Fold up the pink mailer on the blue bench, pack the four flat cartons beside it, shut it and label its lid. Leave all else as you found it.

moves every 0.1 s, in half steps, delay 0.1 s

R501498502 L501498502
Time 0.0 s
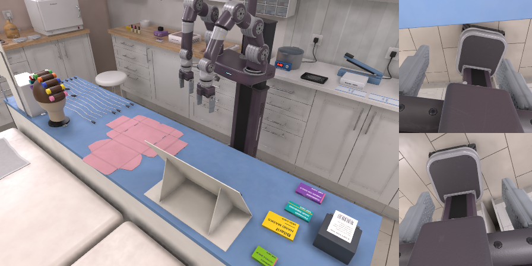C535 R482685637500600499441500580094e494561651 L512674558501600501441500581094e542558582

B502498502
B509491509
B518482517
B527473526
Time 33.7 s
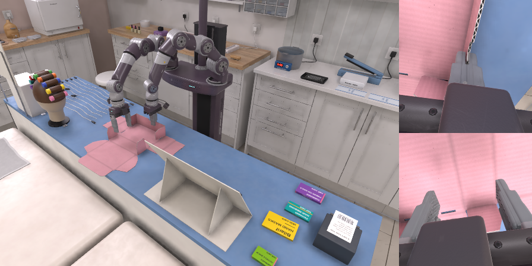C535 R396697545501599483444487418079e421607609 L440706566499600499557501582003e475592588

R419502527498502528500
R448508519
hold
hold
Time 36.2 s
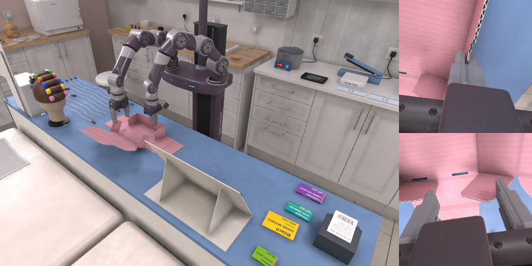C535 R395696563497600498443497418078e421598614 L440706566500600500558500581004e474593588

R523536537
R514538524
R509538516
R506538508
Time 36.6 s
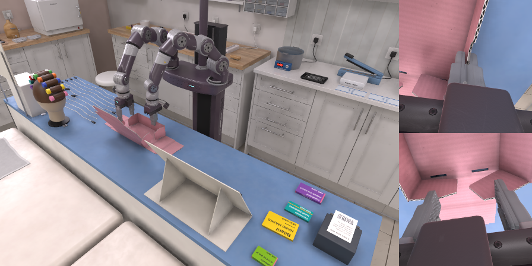C535 R400697570497600499442497418075e424594617 L440706567500600499558501581004e474593588

hold
R501536504
hold
hold
R506536513
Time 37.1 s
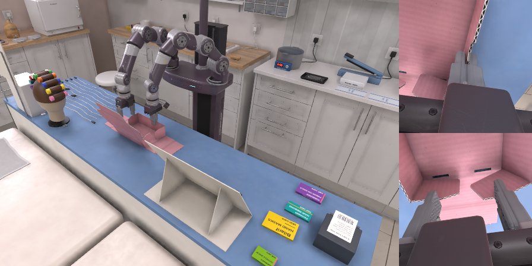C535 R400698571496600498442496419075e424594617 L440706567500600499558501581004e474593588

R514536520
R517534525
R513528523
R511522519
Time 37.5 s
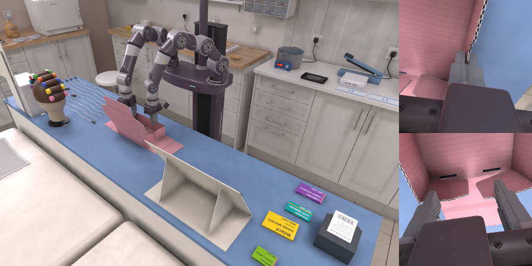C535 R402699573497600499442498418074e424594617 L440706567500600499558501582004e474593588

hold
hold
hold
hold
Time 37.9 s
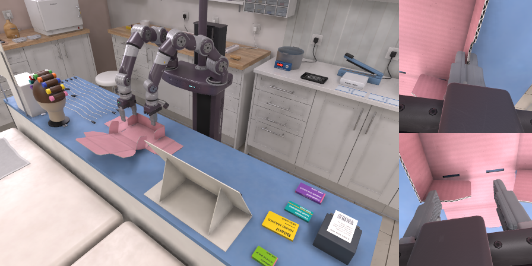C535 R402700574500600501442501418073e424594617 L440706566500600499558501581004e475592588

R505508507500500500500
R499496498499500503500
R491476487495502503500
R478456471492504506500
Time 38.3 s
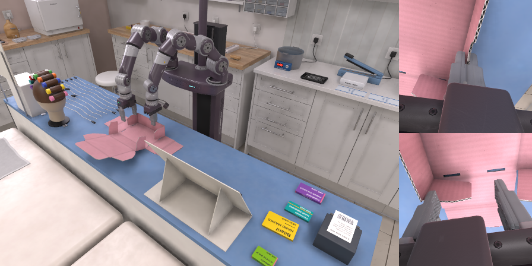C535 R402700574500600502443502418077e424594617 L440706566500600499558501581004e475593588

R460458455490506507500
R447478440487508509500
R441496431483506511500
R445506434483504511500
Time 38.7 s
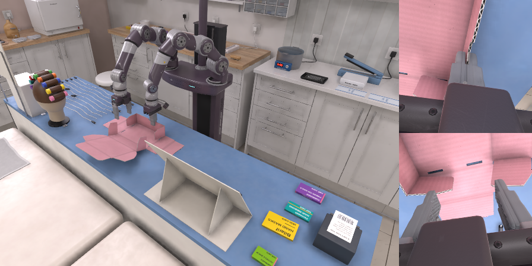C535 R394693565495600495439493421077e423594617 L440706566499600499558501582003e475593588

R465506456
R488502482495500503500
hold
hold
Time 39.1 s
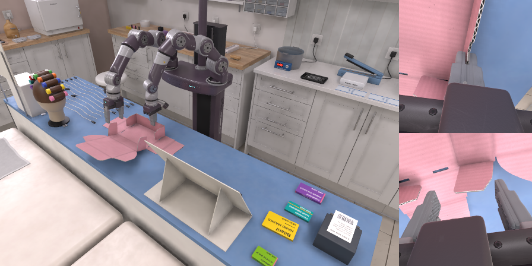C535 R386693556490599488439485423077e420599614 L440706566499600499558501582003e475592588

hold
hold
R490518490498494501500
R483536478497490502500
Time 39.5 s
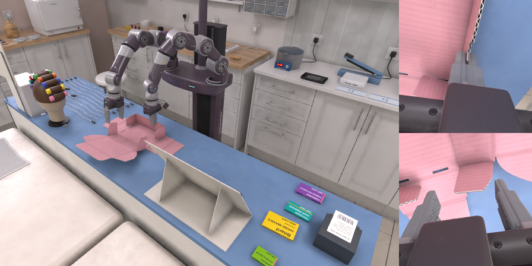C535 R386694556490599488439484422077e420599614 L440706566499600499558501582003e475592588

R482548481
R489548488497496499500
R498534501
R505518511498500501500
